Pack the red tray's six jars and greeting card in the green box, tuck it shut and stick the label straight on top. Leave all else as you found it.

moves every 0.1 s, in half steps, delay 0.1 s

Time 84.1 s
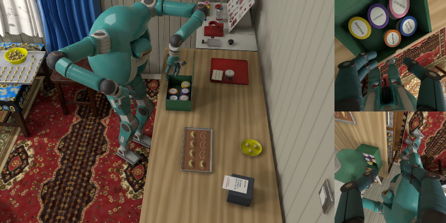C546 R450829599530579553406535502052t500465646i512534647m488534647e368773603 L506853680486598489439483423058t500538646i512463647m488463647e553789750

L505498631517520517500e515494605
L507500633517518517500
L505502631516518515500
L509502630514520514500
L525502626513520510500
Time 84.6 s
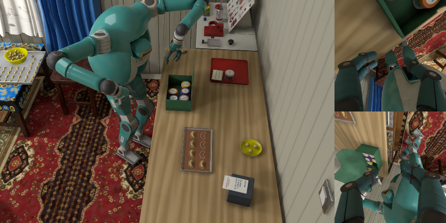C546 R451829599530579553406535502052t500465646i512534647m488534647e368773603 L507853715473596505428484432058t500538646i512463647m488463647e554788780

L548500617507520504500
L577500596496520490500e456468619
L601500577486518480500e443462615
L612500563481518476500
L618500549481520476500
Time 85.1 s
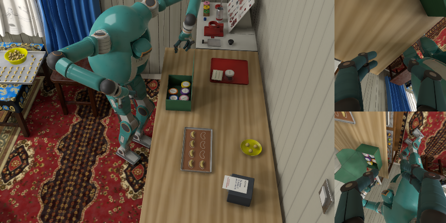C546 R451829599531579553406535502052t500465646i512534647m488534647e368773603 L529853739483599503417487446058t500538646i512463647m488463647e541781811

L623502517486520480500
L624500482491520486500
L618500451497520492500
L614500433503518494500e553524420
L610502426503518494500
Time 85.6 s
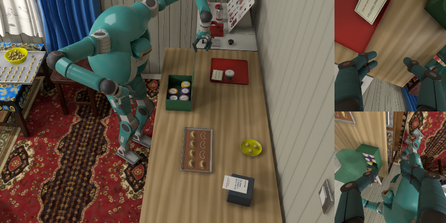C546 R451829599530579553406535502052t500465646i512534647m488534647e368773603 L561853733494600498408493462058t500538646i512463647m488463647e544784806

L608504424503518494500
L607514426501518496500
L606526427500518494500
L603542430500518494500
L593546434500516494500
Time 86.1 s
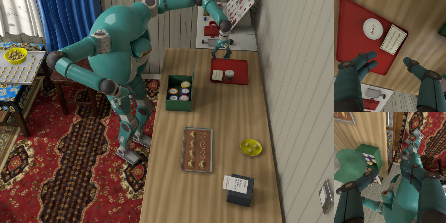C546 R451829599530579553406535502052t500465646i512534647m488534647e368773603 L590858715497600500402497478058t500538646i512463647m488463647e554793779

L569538450501514496500
L545524466501510496500
L523512483
hold
hold
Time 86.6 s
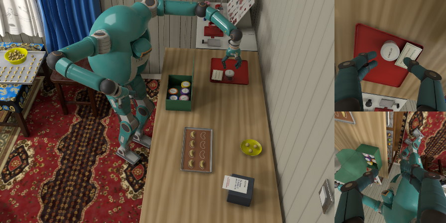C546 R451829599530579553406535502052t500465646i512534647m488534647e368773603 L601864707499600501401499485058t500538646i512463647m488463647e555798765

L499504499t500501500i500499500m500499500
L501522499t500507500i500493500m500492500
L506540497
L507552499
L504552499
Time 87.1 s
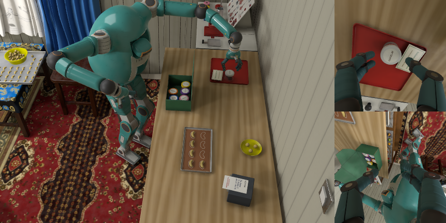C546 R451829599530579553406535502052t500465646i512534647m488534647e368773603 L602871707499600501401499485071t500544646i512457647m488456647e554802763

L500544500m500499500
L500528500
L500514500
hold
L500500500
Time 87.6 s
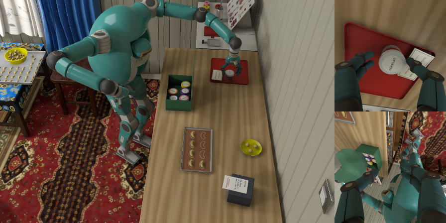C546 R451829599530579553406535502052t500465646i512534647m488534647e368773603 L602878707499600501401499485072t500545646i512456647m488456647e554805762

hold
Lt500496500i500504500m500504500
Lt500495500i500505500m500505500
hold
Lt500495500i500505500m500505500
Lt500495500i500505500m500505500
Lt500495500i500505500m500505500
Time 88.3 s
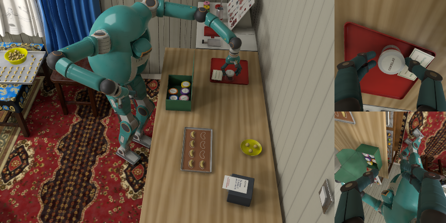C546 R451829599530579553406535502052t500465646i512534647m488534647e368773603 L602878707499600500401499485060t500539646i512462647m488462647e554805762

Lt500495500i500505500m500505500
Lt500495500i500505500m500505500
Lt500499500i500505500m500501500
Li500505500
Lt500496499i500501499m500502499
Lt500492498i500503499m500505499
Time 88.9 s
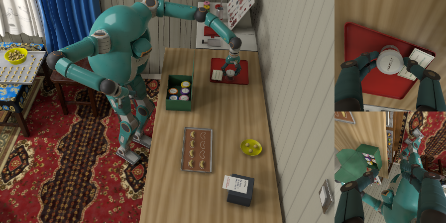C546 R451829599530579553406535502052t500465646i512534647m488534647e368773603 L602878707499600500401499485053t500536646i512468647m488465647e554805762

Lt500488498i500506499m500508499
Li500507499
L500498500i500508499m500509499
L500484500t500490498
L500466500
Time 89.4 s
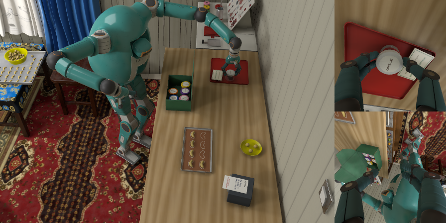C546 R451829599530579553406535502052t500465646i512534647m488534647e368773603 L602878707499600501401499485051t500534645i512467647m488465647e554805762

L501440499
L499422501
L490412504
L475418512500502500500
L445438524501512501500e498456562
